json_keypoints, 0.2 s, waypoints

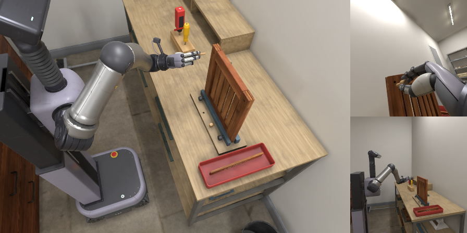R 549 23 290, 100 0 -6, 4 -81 59, 8, tips 13 27 104, 21 48 106, 6 49 106, -9 36 47. Base. Camera 259 -578 877, 18 52 -84, 95 -32 1
{"arm": {"points": [429.5, 23.3, 297.5, 548.7, 34.8, 281.4, 549.8, 11.8, 298.2], "thumb": [13.3, 27.5, 104.4], "index": [20.6, 48.0, 105.6], "middle": [5.7, 49.1, 105.6], "ring": [-9.1, 36.1, 47.3]}, "base": [0.0, 0.0, 0.000]}

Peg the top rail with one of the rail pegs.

{"arm": {"points": [447.3, 14.1, 296.2, 567.2, 22.9, 289.8, 567.4, 6.7, 301.5], "thumb": [13.9, 36.3, 101.8], "index": [19.4, 43.6, 104.2], "middle": [4.6, 43.5, 103.0], "ring": [-8.6, 35.6, 47.7]}, "base": [0.0, 0.1, 0.000]}
